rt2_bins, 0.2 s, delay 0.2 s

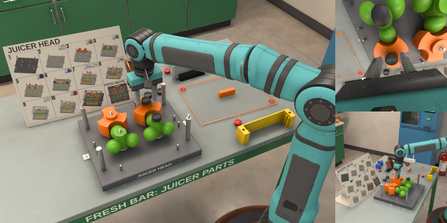R 570 236 121, 1 -1 -100, 2 100 -1, 49. Base. Camera -253 559 884, 66 -32 -68, -45 -89 -1

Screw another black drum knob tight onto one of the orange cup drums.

0 128 127 129 128 128 211 141 128 128 128
